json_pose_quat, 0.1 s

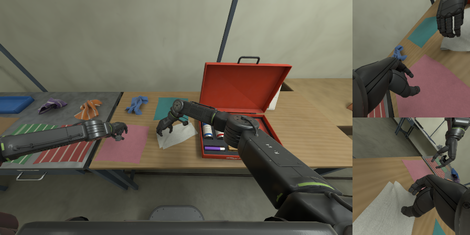R 519 63 56, 0 1 -100, -36 93 1, 40, tips 12 13 104, 18 66 105, 3 66 105, -11 66 102, -23 68 92. L 477 281 102, 0 0 -100, -99 16 0, 15, tips 13 -20 105, 12 -59 106, 5 -37 62, -8 -34 56, -18 -33 50. Base. Head 0 49. Camera 132 2 642, 66 0 -75, 0 -100 0
{"right": {"position": [0.519, 0.063, 0.056], "rotation": [0.001, 0.182, -0.983, -0.005], "gripper": 0.040, "thumb": [0.012, 0.013, 0.104], "index": [0.018, 0.066, 0.105], "middle": [0.003, 0.066, 0.105], "ring": [-0.011, 0.066, 0.102], "little": [-0.023, 0.068, 0.092]}, "left": {"position": [0.477, 0.281, 0.102], "rotation": [0.002, 0.647, -0.762, 0.001], "gripper": 0.015, "thumb": [0.013, -0.020, 0.105], "index": [0.012, -0.059, 0.106], "middle": [0.005, -0.037, 0.062], "ring": [-0.008, -0.034, 0.056], "little": [-0.018, -0.033, 0.050]}, "base": [0.000, 0.000, 0.000], "head": [0.002, 0.851]}

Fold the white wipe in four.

{"right": {"position": [0.514, 0.071, 0.040], "rotation": [0.002, 0.221, -0.975, -0.004], "thumb": [0.013, 0.013, 0.104], "index": [0.017, 0.066, 0.105]}, "left": {"position": [0.476, 0.281, 0.102], "index": [0.012, -0.059, 0.105], "little": [-0.018, -0.033, 0.049]}, "base": [0.000, 0.000, 0.001], "head": [0.004, 0.850]}
